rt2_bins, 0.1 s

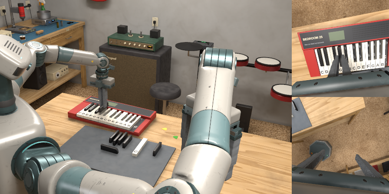R 387 -479 1273, 0 0 -100, 0 -100 0, 128. L 681 486 941, 0 0 -100, 45 -90 0, 11. Base. Camera -163 -900 1776, 57 69 -44, 78 -63 2

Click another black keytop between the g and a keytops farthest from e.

0 128 128 128 128 128 128 0 128 128 125 128 128 128 254 128 128 128
